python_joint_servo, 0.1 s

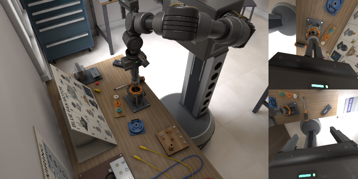R joints 155 21 -120 129 -48 45 -161, 357 -149 375, 0 0 -100, 0 -100 0, 110. L joints 117 5 -112 108 -64 20 96, 458 45 198, 0 0 -100, 99 -12 0, 7. Torso joints 700. Base. Camera 819 681 895, -33 -59 -74, -85 53 -5
right.servo_j([2.707, 0.374, -2.088, 2.257, -0.841, 0.780, -2.812])
right.gripper.move(0.110)
left.servo_j([2.042, 0.091, -1.951, 1.890, -1.111, 0.344, 1.669])
left.gripper.move(0.007)
torso.move(0.700)
base.move(0.000, 0.000, 0.000)

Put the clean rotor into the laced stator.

right.servo_j([2.707, 0.374, -2.088, 2.258, -0.840, 0.780, -2.811])
left.servo_j([2.017, 0.090, -1.963, 1.892, -1.106, 0.314, 1.668])
left.gripper.move(0.006)
